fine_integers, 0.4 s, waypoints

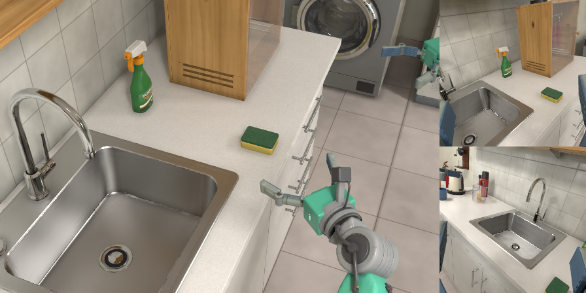R 377 -84 1283, 54 84 -7, 84 -55 -4, 116. L 390 312 1266, 88 -46 -7, -46 -88 9, 116. Base. Camera 61 966 1983, 45 -58 -68, -79 -61 0
37687,-8395,128262,-16961,-8792,-15438,11600,39018,31214,126603,20119,-3968,18313,11596,0,0,0

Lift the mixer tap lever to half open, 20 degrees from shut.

37702,-8520,128240,-16936,-8785,-15445,11600,39025,31074,126622,20121,-3998,18330,11600,10101,-996,-2150
